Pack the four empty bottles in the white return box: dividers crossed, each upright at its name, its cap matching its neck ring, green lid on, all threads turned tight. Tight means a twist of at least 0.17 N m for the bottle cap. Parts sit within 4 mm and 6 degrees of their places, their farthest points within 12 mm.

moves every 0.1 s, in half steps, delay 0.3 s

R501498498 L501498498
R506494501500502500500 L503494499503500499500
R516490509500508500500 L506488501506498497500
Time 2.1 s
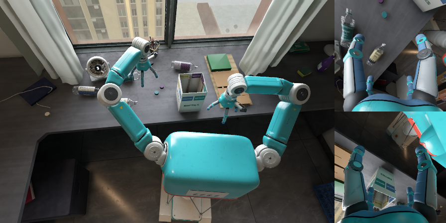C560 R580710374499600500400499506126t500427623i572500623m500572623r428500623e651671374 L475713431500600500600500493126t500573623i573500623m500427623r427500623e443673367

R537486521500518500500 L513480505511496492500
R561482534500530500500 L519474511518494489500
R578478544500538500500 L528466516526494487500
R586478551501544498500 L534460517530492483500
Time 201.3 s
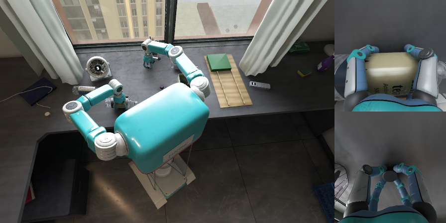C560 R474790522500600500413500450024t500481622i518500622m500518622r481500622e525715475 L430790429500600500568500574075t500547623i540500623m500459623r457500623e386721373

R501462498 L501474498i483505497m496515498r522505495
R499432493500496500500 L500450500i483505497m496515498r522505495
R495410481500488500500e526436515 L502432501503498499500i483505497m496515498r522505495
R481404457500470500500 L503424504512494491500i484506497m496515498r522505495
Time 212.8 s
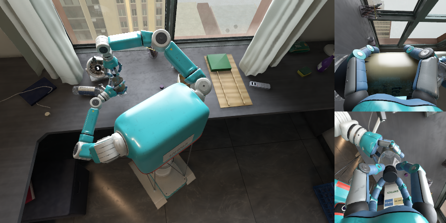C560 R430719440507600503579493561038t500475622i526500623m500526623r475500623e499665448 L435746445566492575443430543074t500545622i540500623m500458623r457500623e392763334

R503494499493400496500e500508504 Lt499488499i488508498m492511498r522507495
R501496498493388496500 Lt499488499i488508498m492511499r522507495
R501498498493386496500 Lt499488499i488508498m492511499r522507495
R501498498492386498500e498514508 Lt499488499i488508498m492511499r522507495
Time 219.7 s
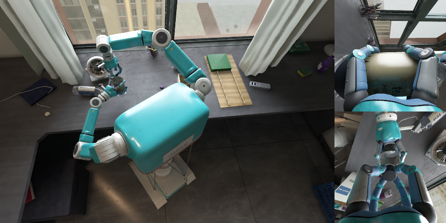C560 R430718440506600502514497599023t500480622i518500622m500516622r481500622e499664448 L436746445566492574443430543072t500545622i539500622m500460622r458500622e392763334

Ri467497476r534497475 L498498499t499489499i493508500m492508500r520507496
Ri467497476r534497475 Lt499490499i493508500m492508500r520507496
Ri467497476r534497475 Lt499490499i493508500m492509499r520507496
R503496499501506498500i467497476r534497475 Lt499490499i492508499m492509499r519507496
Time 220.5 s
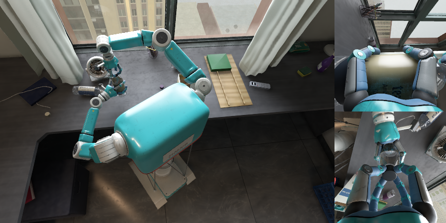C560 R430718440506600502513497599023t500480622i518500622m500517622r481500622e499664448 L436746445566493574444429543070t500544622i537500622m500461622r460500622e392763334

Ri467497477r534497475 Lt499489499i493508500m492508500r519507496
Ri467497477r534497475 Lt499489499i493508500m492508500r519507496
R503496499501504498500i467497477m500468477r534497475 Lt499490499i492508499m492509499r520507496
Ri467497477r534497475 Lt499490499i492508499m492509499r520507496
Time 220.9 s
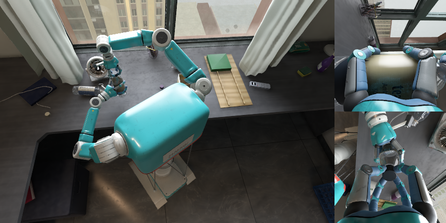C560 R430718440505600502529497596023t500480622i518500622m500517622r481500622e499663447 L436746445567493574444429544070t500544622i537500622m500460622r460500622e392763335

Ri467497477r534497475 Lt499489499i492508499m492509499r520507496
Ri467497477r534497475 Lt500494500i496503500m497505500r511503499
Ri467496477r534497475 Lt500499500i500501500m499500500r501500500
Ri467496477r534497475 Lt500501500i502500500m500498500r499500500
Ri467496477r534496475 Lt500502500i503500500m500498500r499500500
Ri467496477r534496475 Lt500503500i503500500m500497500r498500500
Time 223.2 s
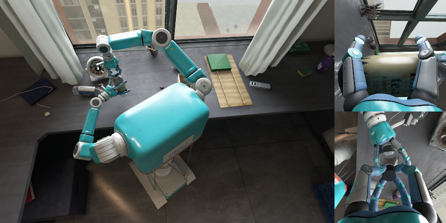C560 R430718440506600502531496595023t500480622i518500622m500517622r482500622e499663447 L436746445566492574443430543126t500571623i571500623m500429623r429500623e393763334

Ri467496477r534496475
Ri467496477r534496475
Ri467496477r534496475 L498498495
Ri467496477r534496475 L491498488
Ri467495477r534496475 L478500474
Ri467495477r534496475 L466500458
Ri467495477r534496475 L456502448
Ri467495477m500469479r534496475 L453504444
Ri467495477r534496475 L460502452
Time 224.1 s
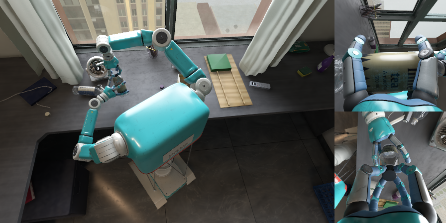C560 R430718440506600502531496595023t500480622i518500622m500517622r482500622e499663447 L433746442566492575443430543126t500571623i571500623m500429623r429500623e392764331

Ri467495477r534495475 L473500466
Ri467495477r534495475 L484498480
Ri467495477r534495475
Ri467495477m500470479r534495475 L499498497
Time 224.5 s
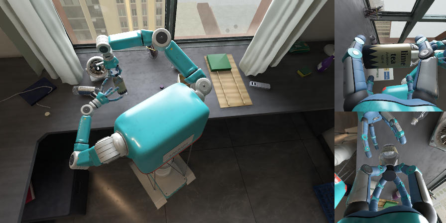C560 R430718440506600502531496595024t500480622i518500622m500517622r482500622e499663447 L424748431566492575443430543126t500571623i571500623m500429623r429500623e390764320

Ri467495477r534495475
Ri467495477r534495475
R503494499500498500500i467495477r534495474 L500492496498500503500
R505486498i467495477r534495474 L499480490493500508500
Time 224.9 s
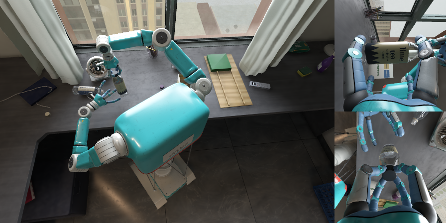C560 R430718440506600502531496595024t500480622i518500622m500517622r482500622e499663447 L421748429566492574443430543126t500571623i571500623m500429623r429500623e390764318

R512474500500494500500t500527482i467495477r534495474 L497464480484500516500
R518458501500488500500i467495477r534495474 L495450468474502529500
R528444504499482502500i467495477r534495474 L495442460468502537500
R536434504497476501500i467495477r534495474 L494442458463502541500
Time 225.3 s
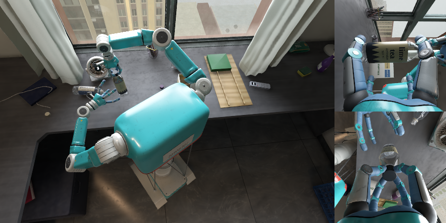C560 R431717440506600502529496596024t500480622i518500622m500517622r482500622e500662447 L421745428566497575446429545126t500571623i571500623m500429623r429500623e387761317

R545428505497470501500i467495477r534495474e544464511 L494446458460502542500
R550430505497464501500i467495477r534495474 L494452458459502544500
R554432505497460501500i467495477r534495474 L494454458458504543500
R558436507496458503500i467495477r534495474 L494456458458504543500
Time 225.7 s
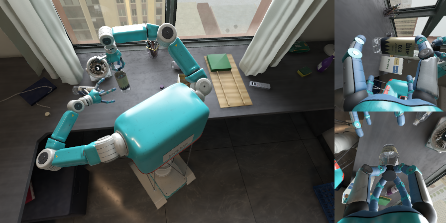C560 R437705441505600502514498599023t500480622i518500622m500517622r482500622e505657449 L420735419563534570467430564126t500571623i571500623m500429623r429500623e369732313

R560440508496456503500i467495477r534495474 L494458458458504543500
R562444508497456501500i467495477r534495474 L497462457459506541500
R562446508499458502500i467495477r534495474 L497462457459508541500
R564446509499458502500i467495477r534495474 L496462454457508540500
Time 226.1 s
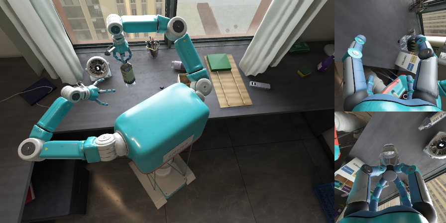C560 R449691442502600501484500599023t500480622i518500622m500517622r482500622e517651453 L418727410546572552489446584126t500571623i571500623m500429623r429500623e363706317

R564450509497462501500i467495477m500470480r534495475e553488512 L495462451457506540500
R556458506497470501500i467495477r534495475e548490509 L494464449458506538500
R544468504500478500500i467494477r534495475e536494506 L495468451465506533500
R529478502500486500500i467494477r534495475e523496504 L496476463477504521500
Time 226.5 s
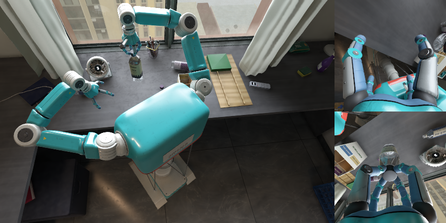C560 R463680444501600501453500588023t500480622i518500622m500517622r482500622e529648457 L416720399522594524506474596126t500571623i571500623m500429623r429500623e364691328

R516488500500494500500i467494477r534495474 L498484476486504513500
Ri467494477r534495474 L499492490493502505500
R501496498i467494477r534495474
Ri467494477r534495474 L501498498
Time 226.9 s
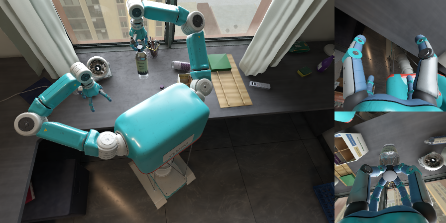C560 R471674446500600500441500580023t500480622i518500622m500517622r482500622e537647458 L414715390502600502512497599126t500571623i571500623m500429623r429500623e367681336

Ri467494477m500471480r534495474
Ri467494477r534495474
Ri467494477r534494474
Ri467494477r534494474 B494500504
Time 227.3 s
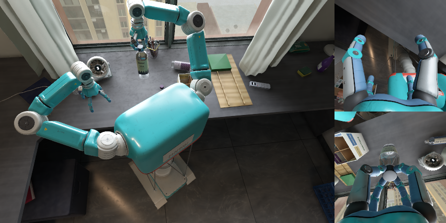C560 R471674446500600500440500580023t500480622i518500622m500517622r482500622e538646458 L413714389501600500513500599126t500571623i571500623m500429623r429500623e368680337

Ri467494477r534494474 B482500511
Ri467494477r534494474 B470500520
Ri467494477r534494474 B459500528
Ri467494477r534494474 B449500536
Ri467494477r534494474 B442500542
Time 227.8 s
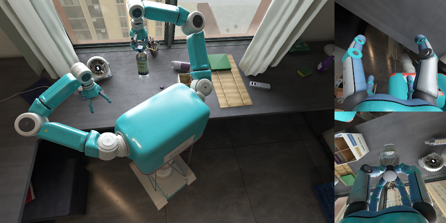C560 R472674444500600500440501580023t500480622i518500622m500517622r482500622e539646456 L415715387501600500512500599126t500571623i571500623m500429623r429500623e370680332

R502496497i467494477r534494474 B438500546
Ri467494477r534494474 L502496497 B438501549
R501498498i467494477m500471481r534494475 B441501551
Ri467494477r534494475 B447501553
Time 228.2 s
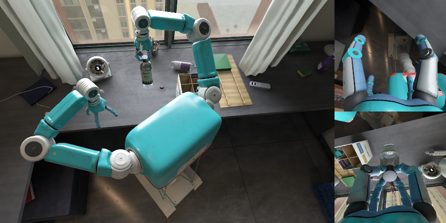C560 R479674424500600500434500575023t500480622i518500622m500517622r482500622e545646443 L427714363501600500504500600126t500571623i571500623m500429623r429500623e386680306

Ri467494477r534494475 B456502550
Ri467494477r534494474 B467502545
Ri467494477r534494474 L498500503 B479502540
Ri467494477r534494474
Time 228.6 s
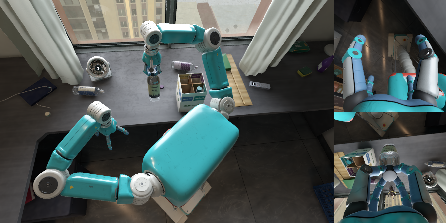C560 R490674402500600500427500569023t500480622i518500622m500517622r482500622e553646427 L443714337501600501496499600126t500571623i571500623m500429623r429500623e407680277

Ri467494477r534494474
Ri467494477r534494474
R506496501i467494477r534494474 L503496502
R509494496i467494477r534494474
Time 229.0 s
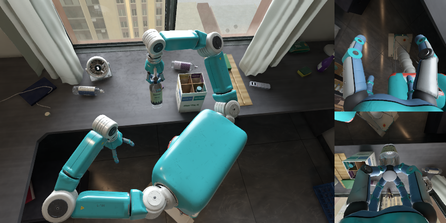C560 R491674392500600500423500563023t500480622i518500622m500517622r482500622e552646421 L449714323500600501488499599126t500571623i571500623m500429623r429500623e417680262

Ri467494477r534494474
Ri467494477r534494474
Ri467493477r534494474
Ri467493477m500472481r534494474 L504498497
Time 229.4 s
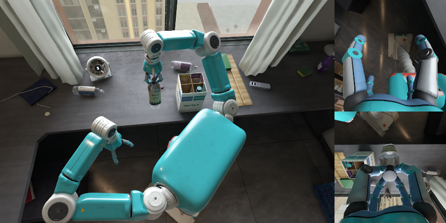C560 R491674392500600500422500562023t500480622i518500622m500517622r482500622e551646421 L449714323501600501487500599126t500571623i571500623m500429623r429500623e418680260

Ri467493477r534494474
R505496503i467493477r534494474 L500498500 B500500500
R513490514i467493477r534494474
R529484530i467493477r534494474e532496513
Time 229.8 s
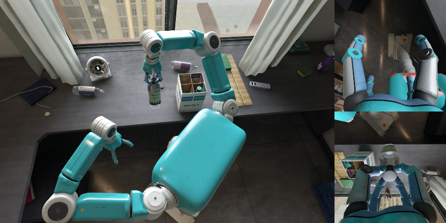C560 R490674392500600500422500562023t500480622i518500622m500517622r482500622e551646421 L449714323501600500487500599126t500571623i571500623m500429623r429500623e418680260

R554478555i467493477r534494474e562492521
R572478575i467493478r534494475e580498529
R582484587i467493478m500472482r534494475e590502528 L503496499
R582490590i467493477r534494475e591510526
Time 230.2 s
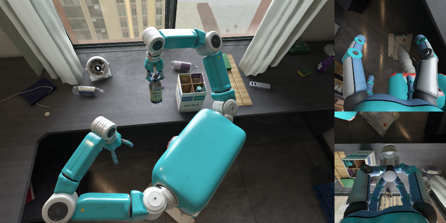C560 R493672395500600500422500562024t500480622i518500622m500517622r482500622e554646423 L448714323501600500487500599126t500571623i571500623m500429623r429500623e418680260

R583494588i467493477r534494475e588516522
R585500589i467493477r534493475e586520519
R584506591i467493477r534493475e580526517
R581512589i467493477r534493475e575530514
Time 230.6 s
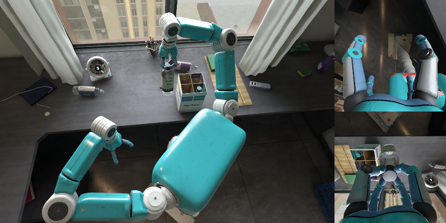C560 R509669413499600500422500562024t500480622i518500622m500517622r482500622e573647429 L449714323501600500487500599126t500571623i571500623m500429623r429500623e418681260

R576520584i467493477r534493475e569528509
R569522573i467493477r534493475e560524504
R551520552i467493477r534493475e542520503
R529516530501502498500i467493477r534493475
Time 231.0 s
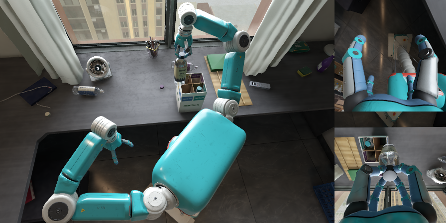C560 R527671433499600500422499562023t500480622i518500622m500517622r482500622e591652432 L449714323501600500487500599126t500571623i571500623m500429623r429500623e418680260

R512508511i467493477r534493475
R503500502i467493477r533493475 L501498498
Ri467493477r533493475
Ri467493477r533493475
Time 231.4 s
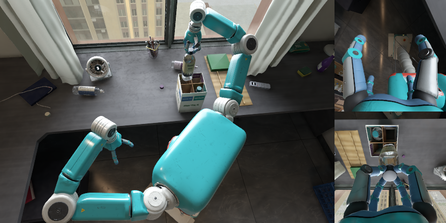C560 R538676445500600500422500563023t500480622i518500622m500517622r482500622e601657433 L449714323501600500487500599126t500571623i571500623m500429623r429500623e418680260

Ri467493477r533493475
Ri467493477r533493475
Ri467493477r533493475
R499496497i467493476r533493475
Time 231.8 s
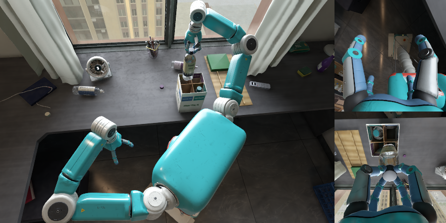C560 R539676446500600500422500563023t500480622i518500622m500517622r482500622e601657433 L449714323501600500487500599126t500571623i571500623m500429623r429500623e418680260

Ri467493476r533493475
Ri467493476r533493475
Ri467493476r533493475
Ri467493476r533493475
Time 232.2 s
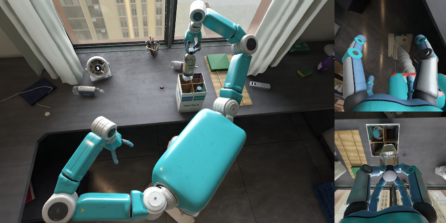C560 R539676446500600500422500563023t500480622i518500622m500517622r482500622e601657433 L449714323501600500487500599126t500571623i571500623m500429623r429500623e418680260

R502498501499498502500i467493476m501473482r533493475
R500502500501498503500i467493476r533493475
R500504500503500504500i467493476r533493475
R497506501503500504500i467493476r533493475
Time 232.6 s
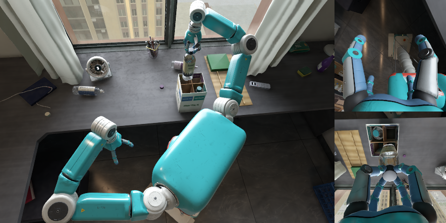C560 R538676446500600500422500563023t500480622i518500622m500517622r482500622e601657433 L449714323501600500487500599126t500571623i571500623m500429623r429500623e418680260

R497508501503500504500i467493476r533493475
R499508502503500504500i467493476r533493475
R502508501501500503500i467492476m501473483r533493475
R501508498i467492476m501473483r533493475
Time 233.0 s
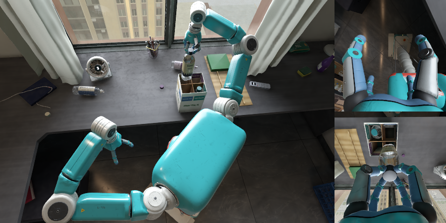C560 R538678446498600501422497562024t500480622i518500622m500517622r482500622e602658433 L449714323501600500487500599126t500571623i571500623m500429623r429500623e418680260

R501508498i467492476m501473483r533493475
R501508498i467492476m501473483r533493475
R501510498i467492476m501473483r533493475
R503510499i467492476m501473483r533493475
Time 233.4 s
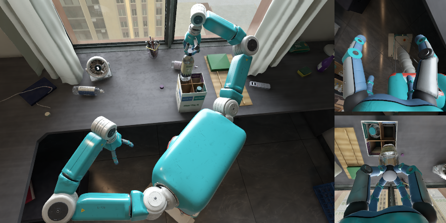C560 R537680446496600502422495562024t500480622i518500622m500517622r482500622e603659434 L449714323501600500487500599126t500571623i571500623m500429623r429500623e418680260

R503506499i467492476m501473483r533493475
R500504500i467492476m501473483r533493475
Ri467492476m501473483r533493475
Ri467492476m501473483r533492475
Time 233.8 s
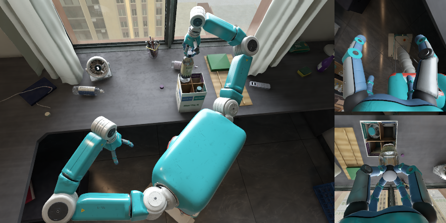C560 R537683446496600502422495562024t500480622i518500622m500517622r482500622e604660434 L449714323501600500487500599126t500571623i571500623m500429623r429500623e418680260

Ri467492476m501473483r533492475
Ri467492476m501473483r533492475
Ri467492476m501473483r533492475
R503506499i466492476m501473483r533492476
R504516497i466492476m501473483r533492476
R504536497i466492476m501473483r533492476
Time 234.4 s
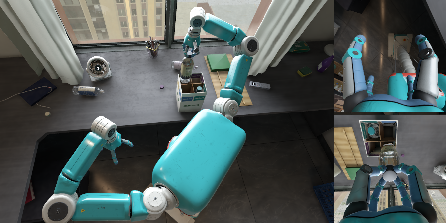C560 R537683446496600502422496562024t500480622i518500622m500517622r482500622e604660434 L449714323501600500487500599126t500571623i571500623m500429623r429500623e418680260

R501556498i466492476m501473483r533492476
R501572498i466492476m501473483r533492476
R501580498i466492476m501473483r533492476
R504582497i466492476m501473483r533492476
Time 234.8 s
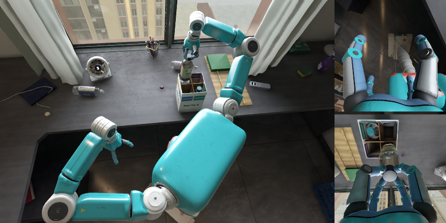C560 R537690446496600502422496562024t500480622i518500622m500517622r482500622e606662434 L449714323501600500487500599126t500571623i571500623m500429623r429500623e418680260

R504582497502498501500i466492476m501473483r533492476
R503580499i466492476m501473483r533492476
R501580498i466492476m501473483r533492476
R502576497i466492476m501473483r533492476
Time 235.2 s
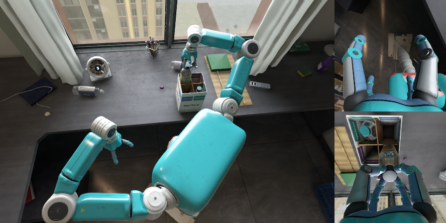C560 R538708446496600502422495563024t500480622i518500622m500517622r482500622e610667435 L449714323501600500487500599126t500571623i571500623m500429623r429500623e418680260

R502568497i466492476m501473483r533492476e506508501
R503552499i466492476m501473483r533492476e504504500
R500534500501500503500i466492476m501473483r533492476e500502500
R501526498i466492476m501473483r533492476e499504502
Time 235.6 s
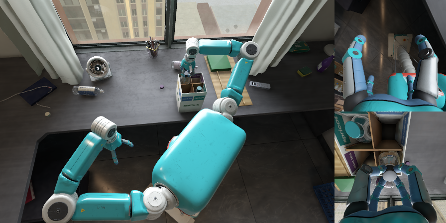C560 R538725446496600503422495562024t500480622i518500622m500517622r482500622e612671436 L449714323501600500487500599126t500571623i571500623m500429623r429500623e418680260

R501520498i466492476m501473483r533492476
R501512498i466492476m501473483r533492476
Ri466492476m501473483r533492476
Ri466492476m501473483r533492476
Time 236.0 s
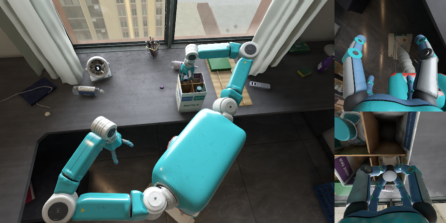C560 R538733446495600503422494562024t500480622i518500622m500517622r482500622e612672437 L449714323501600500487500599126t500571623i571500623m500429623r429500623e418680260

Ri466492476m501473483r533492476
R503498499i466492476m501474483r533492476
R502500501i466492476m501474483r533492476
R502502501i466492476m501474483r533492476
R502504501i466492476m501474483r533492476
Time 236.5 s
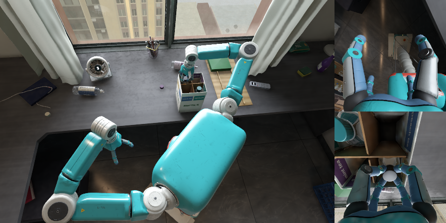C560 R538735446495600503422494562024t500480622i518500622m500517622r482500622e612672437 L449714323501600500487500599126t500571623i571500623m500429623r429500623e418680260

R503506502i466492476m501473483r533492476
R503506502i466492476m501473483r533492476
R502506501i466492476m501473483r533492476
R501506498i466492476m501473483r533492476
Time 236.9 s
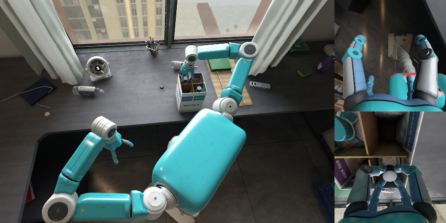C560 R538736446495600503422494562024t500480622i518500622m500517622r482500622e612673437 L449714323501600500487500599126t500571623i571500623m500429623r429500623e418680260

R501508498i466492476m501473483r533492476
R503506499i466492475m501473483r533492476
R503496499i466492475m501473483r533492476
Ri466492476m501473483r533492476
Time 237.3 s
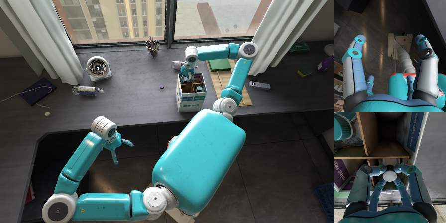C560 R538738447495600503422494562024t500480622i518500622m500517622r482500622e612673437 L449714323501600500487500599126t500571623i571500623m500429623r429500623e418680260

Ri466492476m501473483r533492476
R501498498i466492476m501473483r533492476
Ri466492476m501473483r533492476
Ri466492476m501472483r533492476
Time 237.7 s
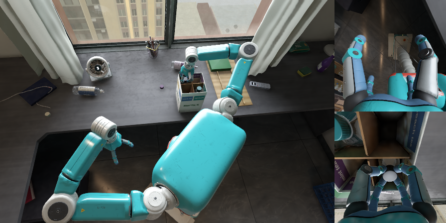C560 R538738447495600503422494562024t500481622i519500622m500518623r482500622e612673437 L449714323501600500487500599126t500571623i571500623m500429623r429500623e418680260

Rt500517491i477497487m501482491r522497487
Rt500503499i496499499m500496499r504499499
Rt500499500i501500500m500501500r499500500
Rt500498500i502500500m500502500r498500500
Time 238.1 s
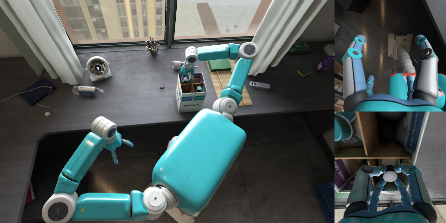C560 R538738447495600503422494562024t500481621i518500622m500518623r482500622e612673437 L449714323501600500487500599126t500571623i571500623m500429623r429500623e418680260

Rt500498500i502500500
hold
hold
Rm500501500
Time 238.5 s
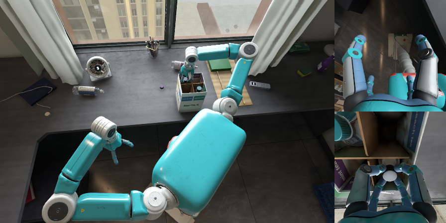C560 R538737446495600503422494562028t500478622i521500623m500520623r479500622e612673437 L449714323501600500487500599126t500571623i571500623m500429623r429500623e418680260

hold
hold
hold
hold
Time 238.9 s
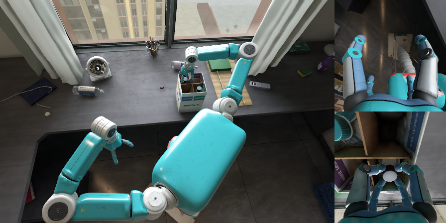C560 R538738447495600503422494562030t500477622i522500623m500520623r479500622e612673437 L449714323501600500487500599126t500571623i571500623m500429623r429500623e418680260

hold
hold
Ri501500500m500501500r499500500
hold
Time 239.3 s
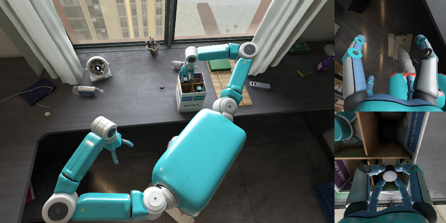C560 R538738447495600503422494562031t500477622i522500623m500521623r479500622e612673437 L449714323501600500487500599126t500571623i571500623m500429623r429500623e418680260

hold
Rt500499500i502500500m500503500r498500500
Ri502500500m500503500r497500501
Rt500498501i502500500m500503500
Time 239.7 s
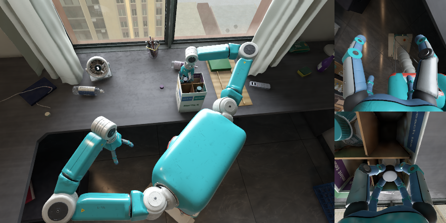C560 R538738447495600503422494562031t500477622i522500623m500522623r478500622e612673437 L449714323501600500487500599126t500571623i571500623m500429623r429500623e418680260

Rt500498501i502500500
hold
Rr498500500
hold
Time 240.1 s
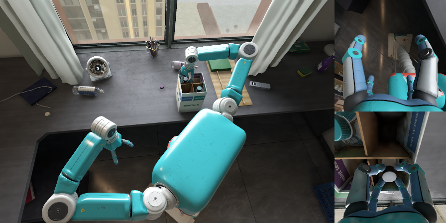C560 R538738447495600503422494562035t500476622i524500623m500524623r476500623e612673437 L449714323501600500487500599126t500571623i571500623m500429623r429500623e418680260

hold
R503490499
R503482499
R500470500
